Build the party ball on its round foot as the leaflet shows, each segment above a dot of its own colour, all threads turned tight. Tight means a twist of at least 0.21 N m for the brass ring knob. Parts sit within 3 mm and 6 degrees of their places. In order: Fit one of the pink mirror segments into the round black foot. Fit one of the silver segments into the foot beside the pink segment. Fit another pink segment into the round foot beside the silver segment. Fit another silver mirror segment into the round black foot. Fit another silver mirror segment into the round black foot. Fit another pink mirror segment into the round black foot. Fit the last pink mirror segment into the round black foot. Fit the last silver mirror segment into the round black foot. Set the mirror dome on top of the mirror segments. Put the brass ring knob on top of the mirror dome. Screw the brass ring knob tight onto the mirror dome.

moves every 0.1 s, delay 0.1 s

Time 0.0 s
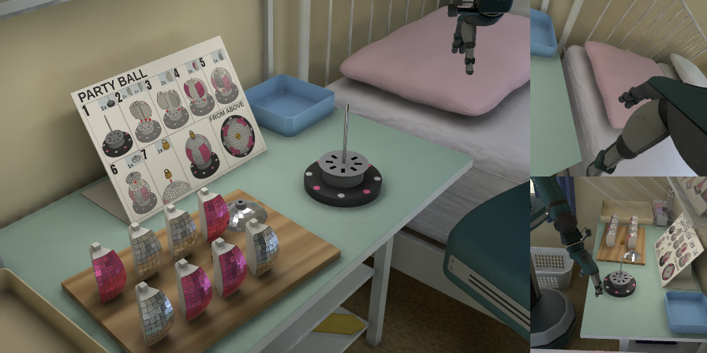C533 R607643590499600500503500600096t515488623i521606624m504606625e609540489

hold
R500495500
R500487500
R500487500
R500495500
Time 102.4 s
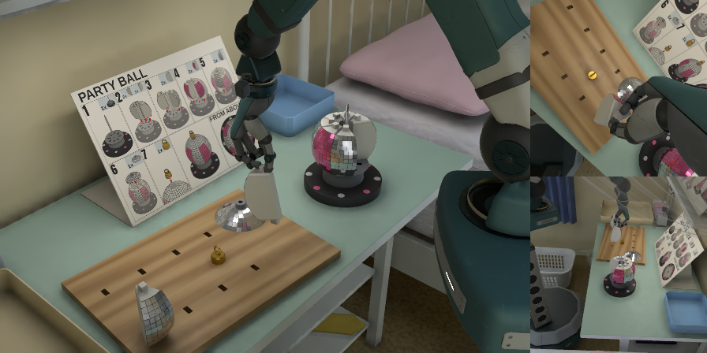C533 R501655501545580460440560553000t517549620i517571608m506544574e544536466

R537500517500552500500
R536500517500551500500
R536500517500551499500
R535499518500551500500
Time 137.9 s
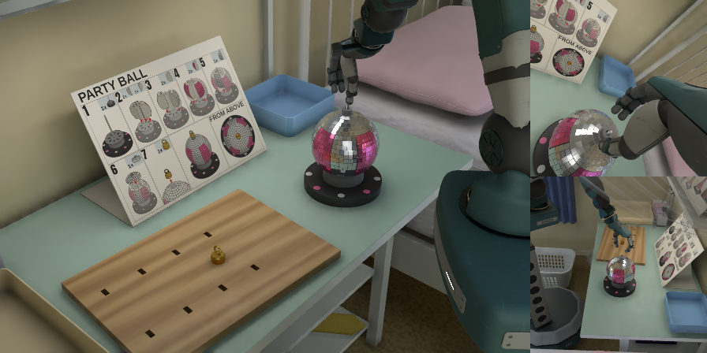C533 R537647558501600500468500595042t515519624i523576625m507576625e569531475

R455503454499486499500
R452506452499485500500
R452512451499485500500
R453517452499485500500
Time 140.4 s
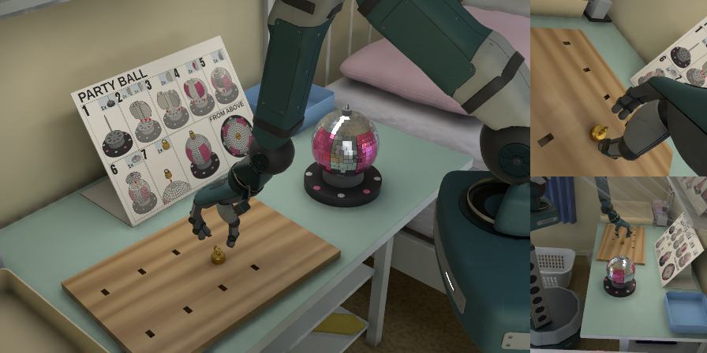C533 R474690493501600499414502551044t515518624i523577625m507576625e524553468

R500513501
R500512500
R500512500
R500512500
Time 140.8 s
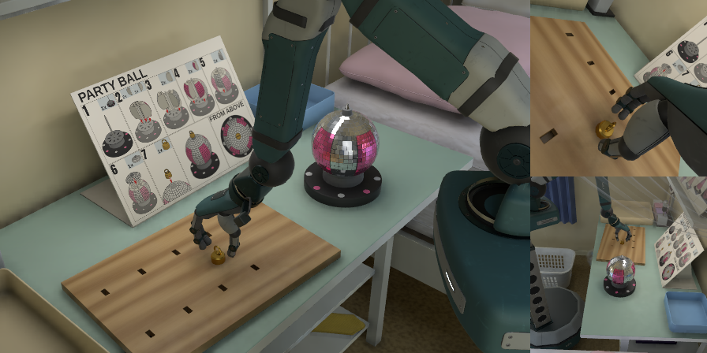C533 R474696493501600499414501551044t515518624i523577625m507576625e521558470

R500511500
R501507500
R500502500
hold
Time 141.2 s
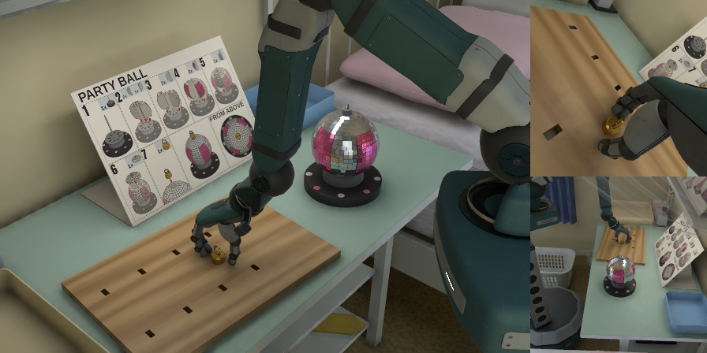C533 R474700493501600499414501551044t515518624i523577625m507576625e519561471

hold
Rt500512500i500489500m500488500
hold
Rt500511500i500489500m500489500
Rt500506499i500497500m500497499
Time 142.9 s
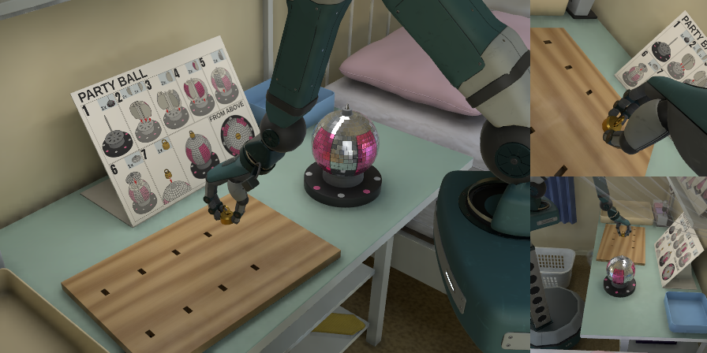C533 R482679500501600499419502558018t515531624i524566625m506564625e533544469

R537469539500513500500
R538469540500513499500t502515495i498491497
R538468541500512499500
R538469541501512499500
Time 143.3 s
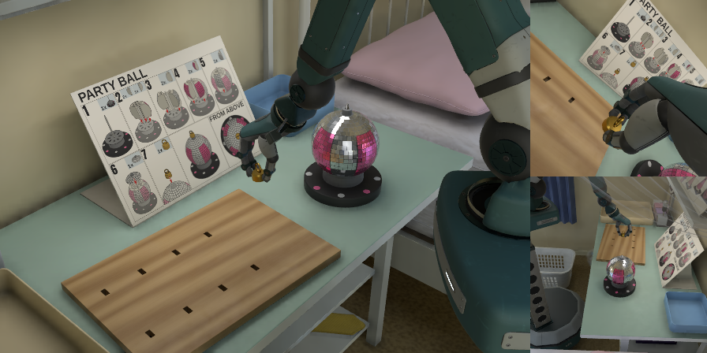C533 R496665516501600498431502572019t515531624i523566625m506564625e548535469

R539470541501513500500t502517495m500492497
R539471541500513500500t502520493i499489497m500491496
R539475541500512499500t502521493i499488497m500490496
R539481540500511499500
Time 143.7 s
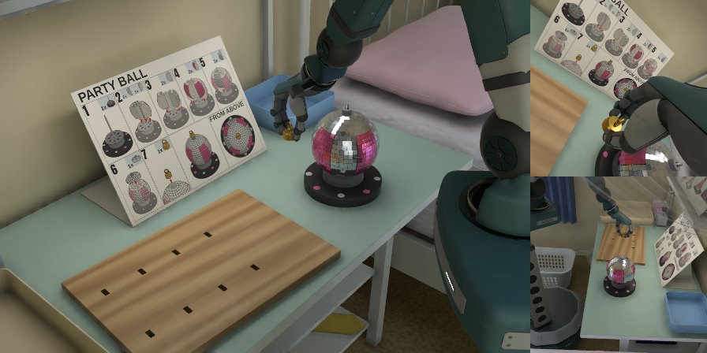C533 R512653532500600499445501584018t515531624i523566625m506564625e560529467

R538488540500511499500
R537493539501511500500t502519494i498489497m499491497
R536498537501510500500t502517494i498490497m499492497
R535501535500510500500t502516495i498491497m499493497
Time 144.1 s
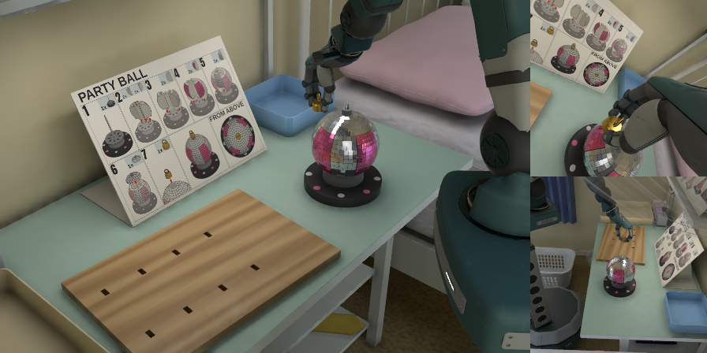C533 R527647548501600498460502591018t515531624i524565625m507564625e566529469

R531502531500508500500t501515495
R525502525501506500500t501514496i499492498
R516501516501504500500m500494498
R509501507
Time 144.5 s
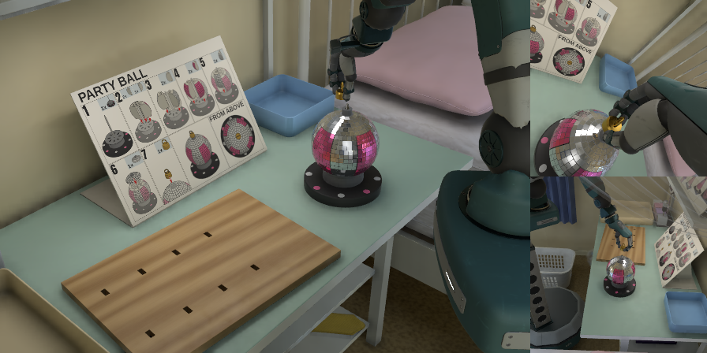C533 R539647561500600498471502596019t515531624i524565625m506563625e569532475

hold
hold
Rt501513496
R500502500m500494498
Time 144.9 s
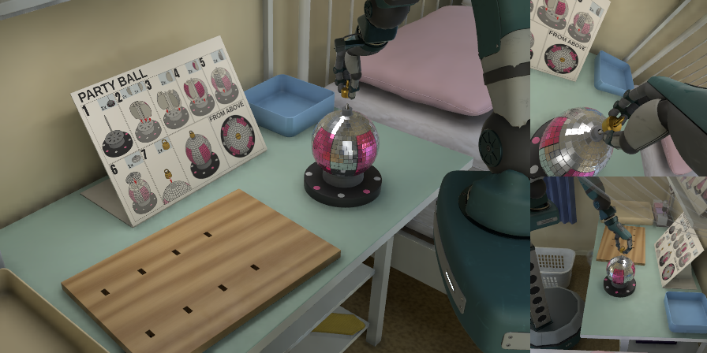C533 R541648562500600499473501596019t515531624i524566625m506564625e569532477

R500507500t501512497
R500511500
R500510500
R500508499i498493498m500495498
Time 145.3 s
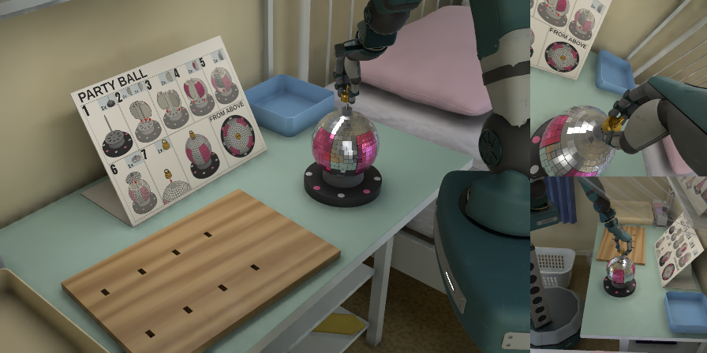C533 R541651562500600499473501596019t515530624i524565625m506564625e569533478

R500506499
R500504500t502512497
hold
hold
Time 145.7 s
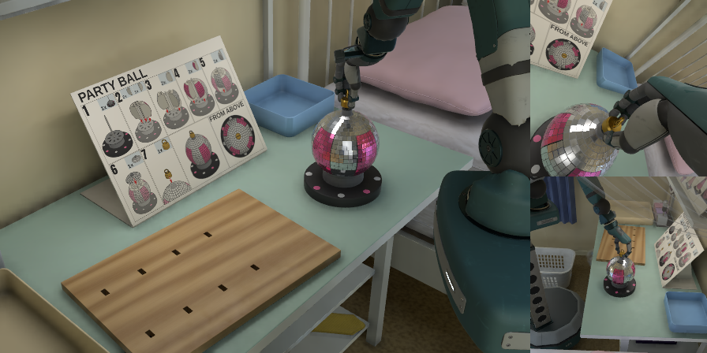C533 R541653562500600499473501596019t515530624i523565625m506564625e568534480

hold
R500503500
R500505500500501501500
R501504500499505503500
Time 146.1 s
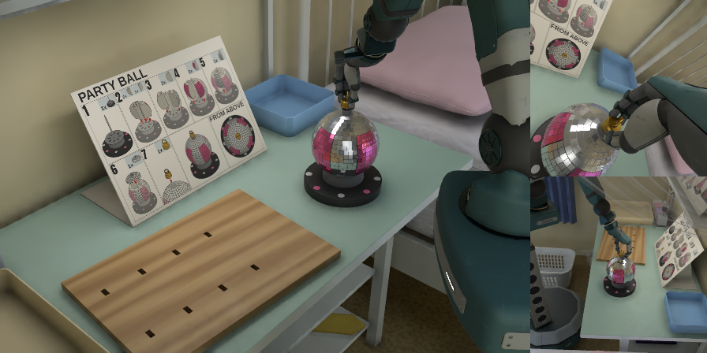C533 R541654562500600499473501596019t515530624i523565625m506564625e568535480

R502501500498511507500
R503500500497517511500
R504501500496520513500
R503501500496518511500
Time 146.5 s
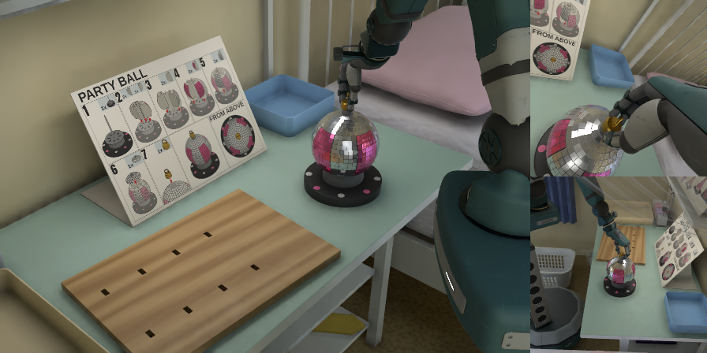C533 R541654562488599497491502600019t515530624i523565625m506563625e569535481

R503500500497513508500
R502500500499507505500
Rt501513496m500496499
hold
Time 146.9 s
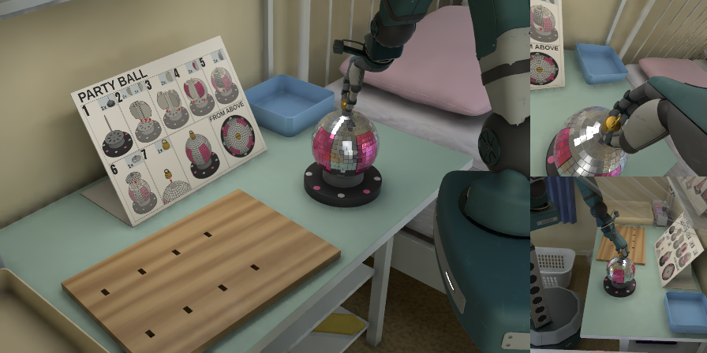C533 R542655562477597497507505600019t515530624i523565625m506563625e569535481

hold
Rt500507498i500497499m500498499
Rt500500501i500499500m500499500
Rt500498500i500502500m500502500
R500500500t500496500i500504500m500504500
Rt500490499i500511500m500512500
Rt500490499
Rt500493500i500505500
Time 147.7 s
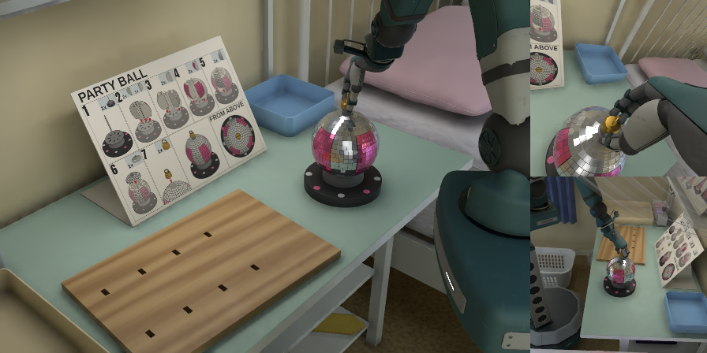C533 R542655562477597497507505600029t515525624i523570625m507568625e570535481

hold
R500494500
R500483500
R500475499t500501500
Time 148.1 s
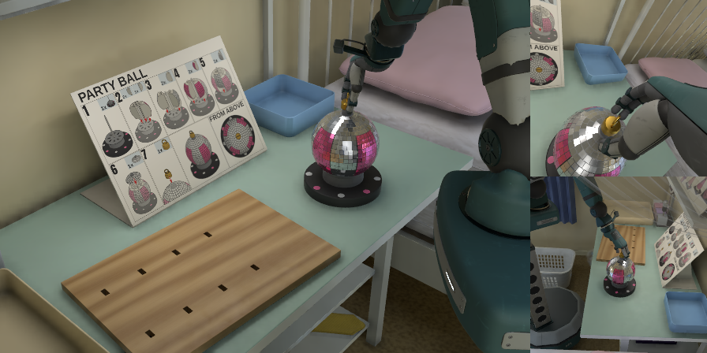C533 R542654563477597497507505600043t515518624i523575625m507576625e570535480

R500473499
R500480500
R500491501
R500498501
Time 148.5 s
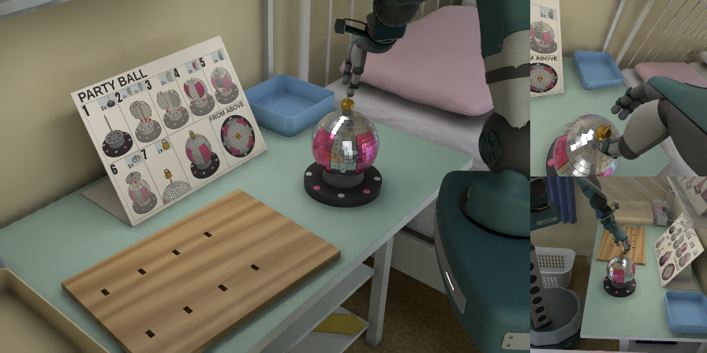C533 R542644562477597497507505600042t515518624i523575625m507576625e571530474

R500500500
hold
Rt500483500i498493501m497492502
Rt502483502i498484497m497485495
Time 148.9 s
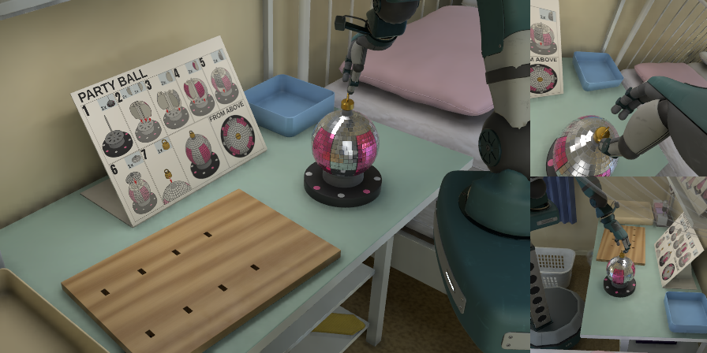C533 R542643562477597497507505600042t515518624i523575625m507575625e571530474

Rt502484501i499484496m498485494
Rt500487499i499484495m500485493
Rt499486497i499485494m501486492
Ri499486493m501487492
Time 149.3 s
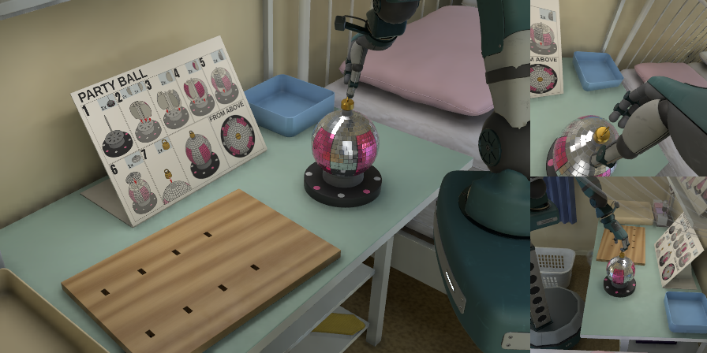C533 R542643562477597497507505600044t516498625i522556621m504557619e571530474

Ri499486492m501488491
Ri499490494m501489490
Rm501489490
Rt500499500m500493492
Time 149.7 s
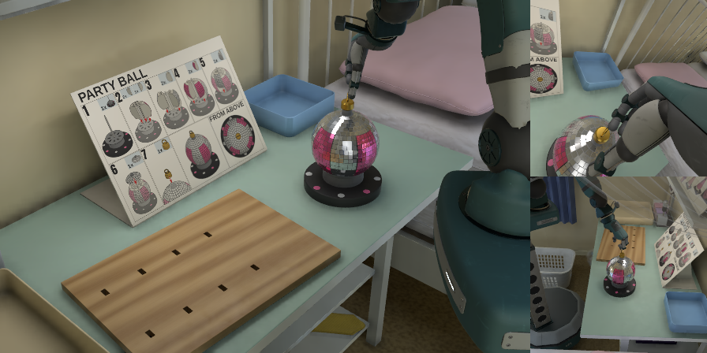C533 R542643562477597497507505600037t515488623i520540613m505541607e571530474

hold
hold
R501500499499492494500
R501500499498482487500
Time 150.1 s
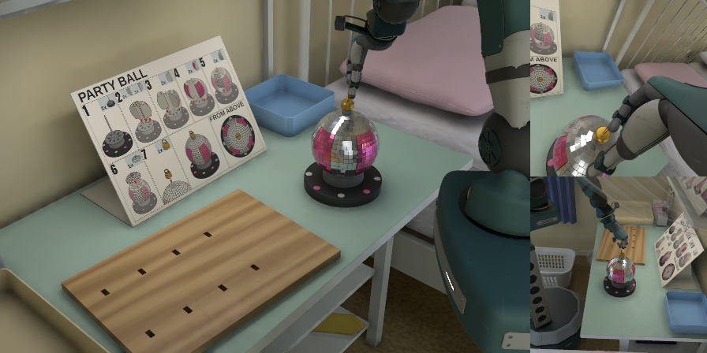C533 R542643562478597496506505600035t515487623i520538612m505536601e571530474

R502500499498471480500
R503499499497461475500
R504498499496455473500
R503498500495452474500
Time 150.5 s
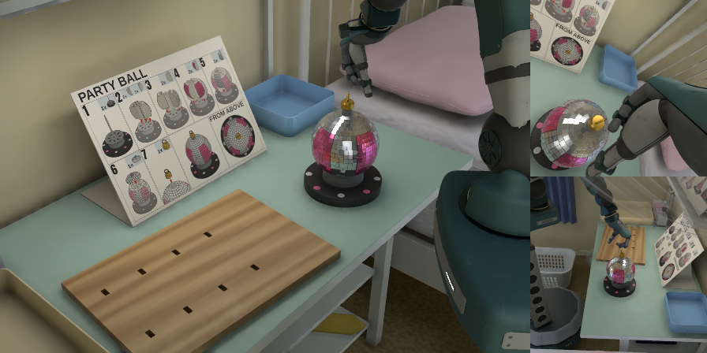C533 R544643562513599490462514591034t515488623i520538612m505536601e570531475

R503498501495450475500
R502497502495449477500
R501497503494448479500
R500498504493447481500
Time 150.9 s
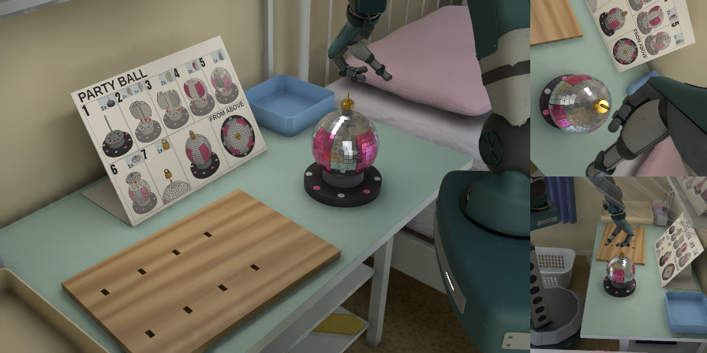C533 R547642563548587507420541543034t515488623i520538612m505536601e568534479

R499498504493447483500
R498498505493446486500
R497499504492445487500
R496499504491446490500
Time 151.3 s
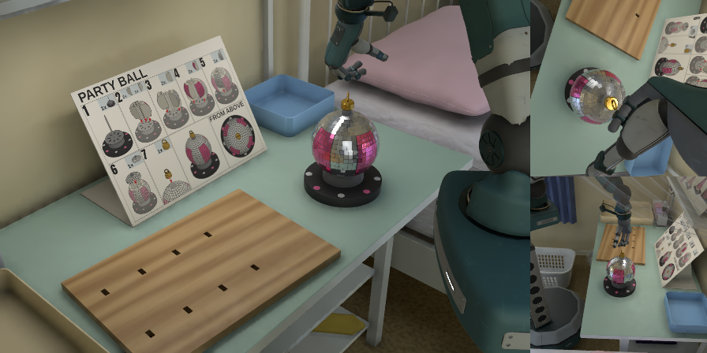C533 R546641566549577540426561473034t515488623i520538612m505536601e565537483

R495500504491451492500
R495503503492458495500
R496513502495469497500
R497521501498479499500
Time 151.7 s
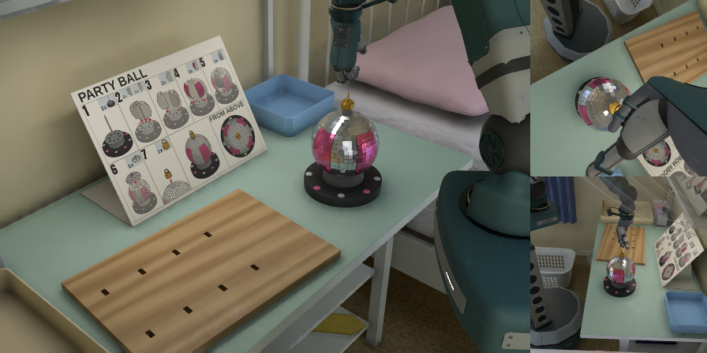C533 R543642568524579556468561427034t515488623i520538612m505536601e563540486

R498523500499488500500
R500520500500494500500
R500516500
R500511500
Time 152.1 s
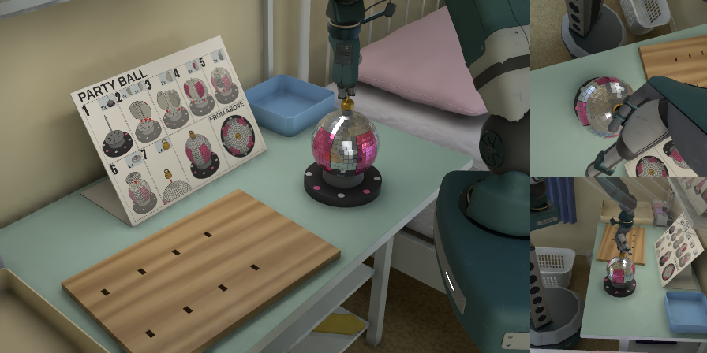C533 R542651568515580558481560422034t515488623i520537611m505536601e562544490

R499508500i500503502
Ri501506504m501500500
R500504501i502510506m501501502
Ri502510506m501502502
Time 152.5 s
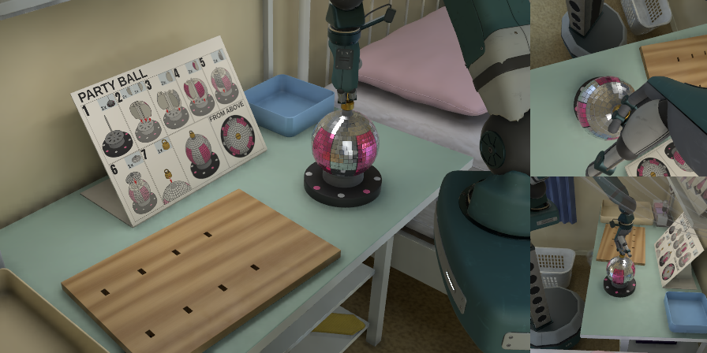C533 R542653568515580558481560422034t515488623i520539612m506535600e561545491

R501499500500502500500i500504502
R502500498500512500500i499498499m499500500
R504501498500525500500i499493496m499499499
R505500497500540500500i501489493m498498498
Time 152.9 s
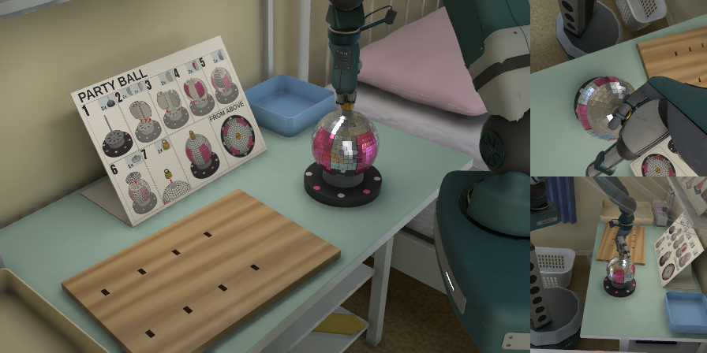C533 R543653567522580556471560425036t515488623i520542614m506536601e561545491

R505499495500552500500i501487491m498498497
R504499494500557500500i499489492
R504499494500558500500i498494495m500499498
R502498493500558500500i499501501m501500500
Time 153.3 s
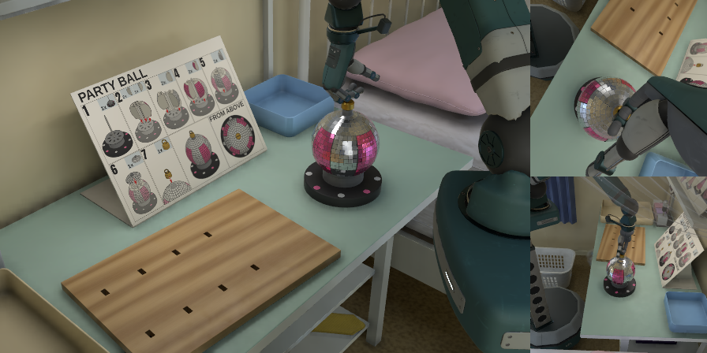C533 R546654564554580526428560465030t515488623i520530607m504535599e561547493

R501498492500558500500i501510507m502501501
R499499492500558500500i502513509m502501502
R497500492500558500500i503514508m502501502
R496500494501558500500i501505502
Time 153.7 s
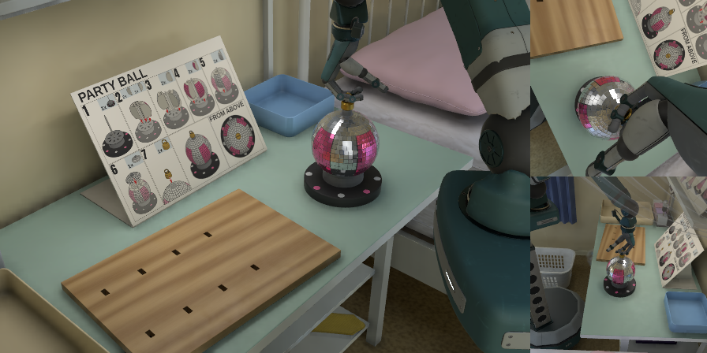C533 R546653560556580476426560531036t515487623i520540613m506536601e562548494

R495500495501558500500i499498498m500499500
R494500496500558500500i499492495m498498499
R493500498500558500500i500489494m498498498
R494500500500558500500i500488493m498498497
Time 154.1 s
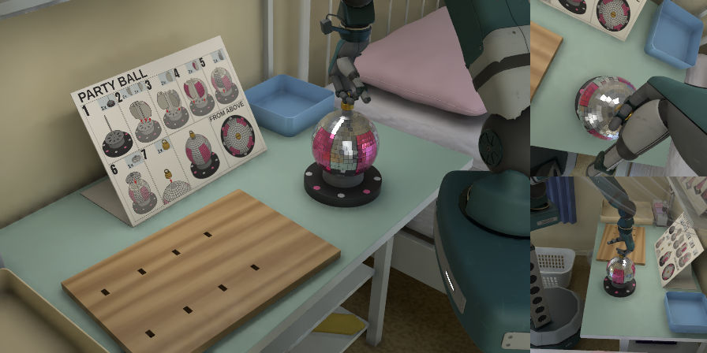C533 R542653557519580443475560576035t515488623i520539612m506536602e564547494

R494499500500558500500i498490494m498498496
R494499502501558500500i498496497
R494499504501558500500i499503503m499499498
R495499505501558500500i502512507m501500499
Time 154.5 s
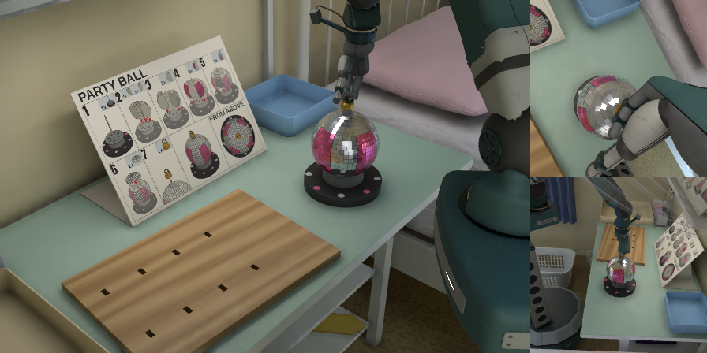C533 R538654558469580448541560569029t515488623i518530607m504535599e565545493

R496499506500558500500i503512507m502500501
R497499507500558500500i502512505m502501502
R499499507500558500500i501511504m502501504
R500500507500558500500i499500500m501501504
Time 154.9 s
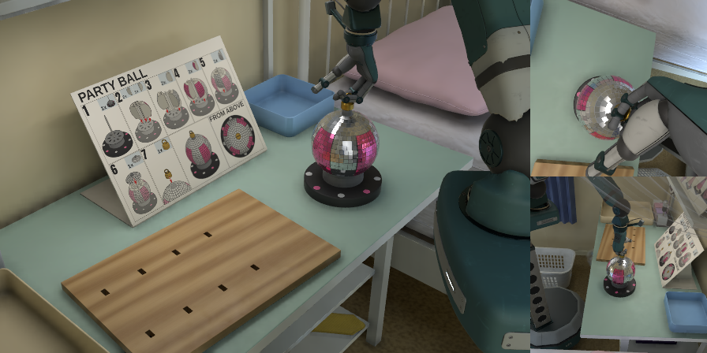C533 R535653562441580489579560514037t515488623i521543614m506536601e565543490

R502501507500558500500i499494498
R504501505500558500500i500489496m499500500
R504500504500556500500i500489495m498500496
R504500503500546500500i500488493m498500494
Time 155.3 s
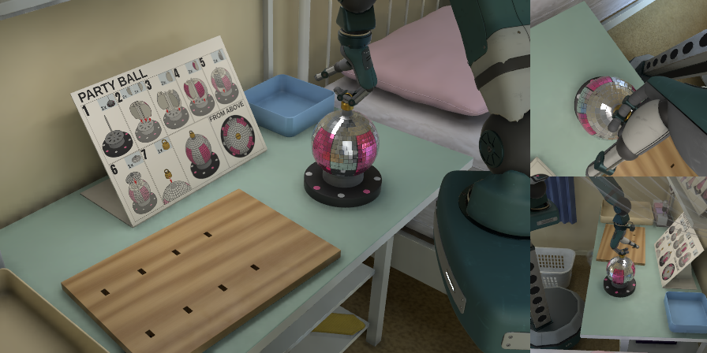C533 R537653566453580538562561451034t515488623i520537612m506536603e564543489

R503499502500533500500i500492494m498500494
R502494501500518500500i499498497m498500495
R501489500499505500500i500508502m499499498
R500486499499494500500i500510504m500498502
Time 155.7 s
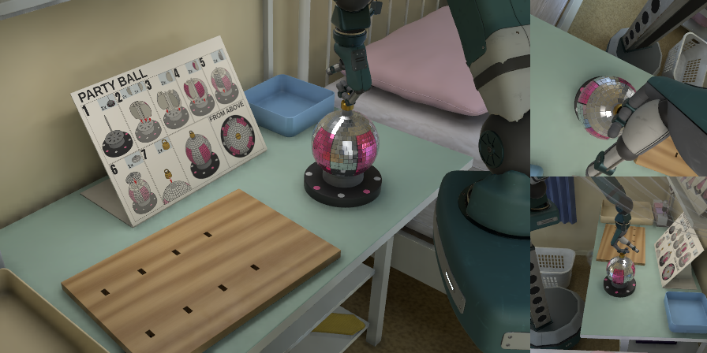C533 R538652568472580554537561430030t515488623i519530606m504536596e563543489

R498488499500484500500i501510506m502497504
R496493497500468500500i501504504m502499505
R495497496500453500500i500500502m501501502
R497499495500446500500
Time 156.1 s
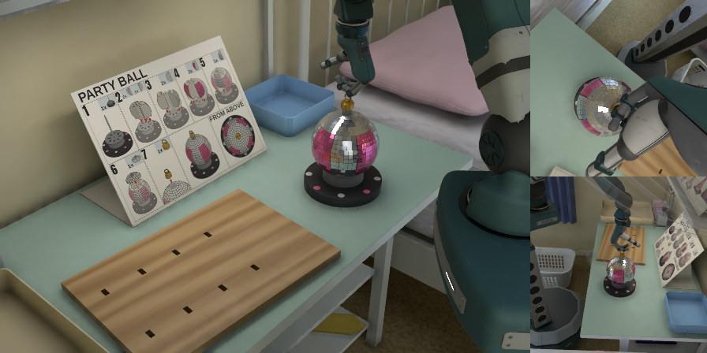C533 R537648566456580541559560446035t515487623i520540613m506534601e564541487

R498500494500445500500i499498499
R499500493500445500500i500499499
R500500494500444500500
R501500494500444500500
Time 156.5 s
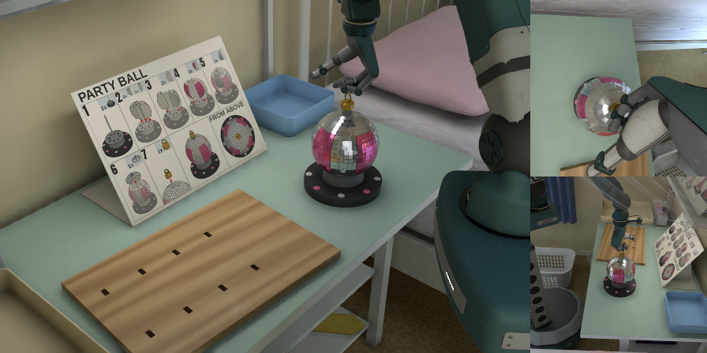C533 R535648562440580496580560505034t515488623i520538612m506536601e565541487

R502500494500444500500
R504500494500445500500
R505500496500445500500
R505500497500444500500
